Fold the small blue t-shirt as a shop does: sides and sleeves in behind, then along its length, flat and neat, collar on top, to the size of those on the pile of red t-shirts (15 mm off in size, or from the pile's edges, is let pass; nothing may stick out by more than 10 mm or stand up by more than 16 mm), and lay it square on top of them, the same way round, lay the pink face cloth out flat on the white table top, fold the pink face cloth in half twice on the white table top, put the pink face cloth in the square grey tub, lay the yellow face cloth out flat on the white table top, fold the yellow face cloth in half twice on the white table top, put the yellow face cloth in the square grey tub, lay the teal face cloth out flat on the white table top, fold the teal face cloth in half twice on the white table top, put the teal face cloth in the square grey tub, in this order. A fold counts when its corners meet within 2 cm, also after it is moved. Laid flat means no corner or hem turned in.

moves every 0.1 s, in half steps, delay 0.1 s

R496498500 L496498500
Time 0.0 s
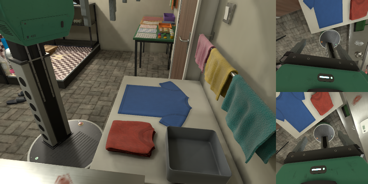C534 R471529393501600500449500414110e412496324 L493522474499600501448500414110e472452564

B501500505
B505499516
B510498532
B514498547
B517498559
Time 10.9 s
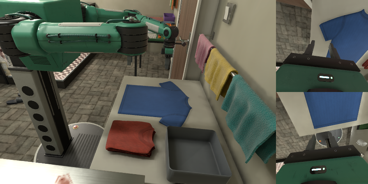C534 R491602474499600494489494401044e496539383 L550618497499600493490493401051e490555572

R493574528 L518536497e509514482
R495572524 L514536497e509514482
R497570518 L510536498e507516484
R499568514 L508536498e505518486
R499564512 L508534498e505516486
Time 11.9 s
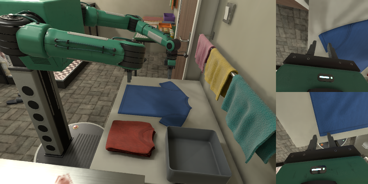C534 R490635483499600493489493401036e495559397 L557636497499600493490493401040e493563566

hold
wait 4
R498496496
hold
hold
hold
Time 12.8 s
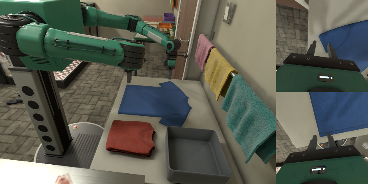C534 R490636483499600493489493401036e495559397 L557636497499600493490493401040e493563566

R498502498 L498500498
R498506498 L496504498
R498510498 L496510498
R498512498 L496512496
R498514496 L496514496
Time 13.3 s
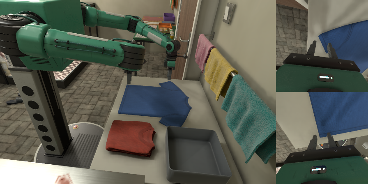C534 R490638483499600493489493401036e494560397 L556638497499600493490493401040e493564566

R500514496 L496514496
R500514496 L496514496
R500514496 L496514496
R498514496 L496514496
R498514496 L496512496
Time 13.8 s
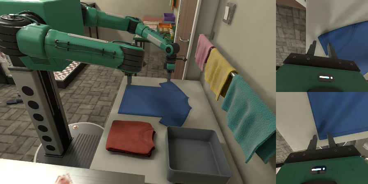C534 R490642482499600493489493401036e494562397 L556642496499600493490493401040e493566565

R498512498 L496508496
R498508498 L496506496
L498504498
hold
R498502498498500500500
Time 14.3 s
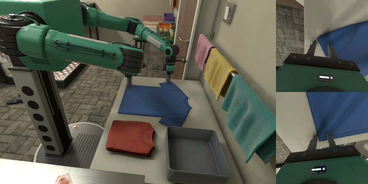C534 R490644482499600494489494401036e494563397 L555644495499600493490493401040e493567564

hold
hold
L498500498
L498502498
hold
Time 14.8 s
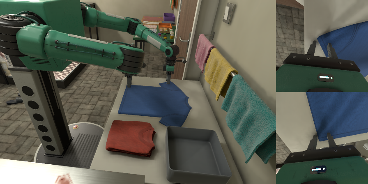C534 R490644482499600493489493401036e494563397 L555645495499600493490493401040e493567564

hold
L498500498500500500496
R498504498500500500496 L498500496500500500492
R498504496 L498500494
R498502492500500500496 L498500492500500500495
L498500490
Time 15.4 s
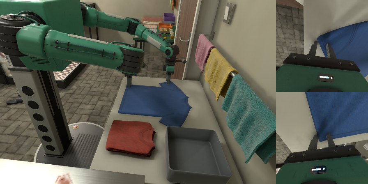C534 R490644482500600494489494401029e494563397 L555645495499600493490493401027e493567564

R498502490498500500494 L498500492500500500496
R498502490 L498500492
R498502492498500500497 L498500494500500500496
R498502492 L498500494
R498502492500500500495 L498500494500500500496
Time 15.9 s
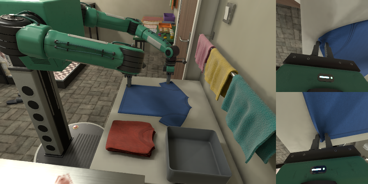C534 R490644481500600493489493401020e494563396 L555645494499600493490493401020e493568563

R498502490 L498500494
R498502492500500500496 L498502494500500500496
R498502494 L498502494
R498502494500500500494 L498502494500502500494
R498502492500500500494 L498502492500502500494
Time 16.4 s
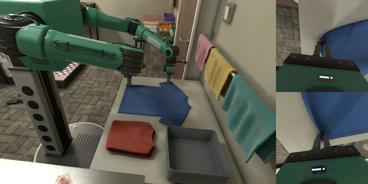C534 R490644480500600493489493401006e494563395 L555645492499600493490493401004e493568562

R498502490 L498502492
hold
hold
R500502498500500500490
hold
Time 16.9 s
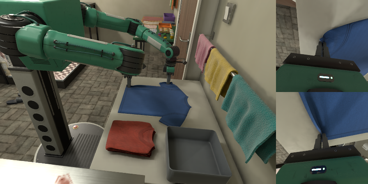C534 R490644478500600493489493401005e494563393 L555645491499600493489493401003e494568561

hold
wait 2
R498498498502500500500 L496492498502500500500
R498492498504500500500 L496480496504500498500
R498490498506500500500 L498472496506500498500e510482494
R498488496506500500500 L498470494506500500500e512480489
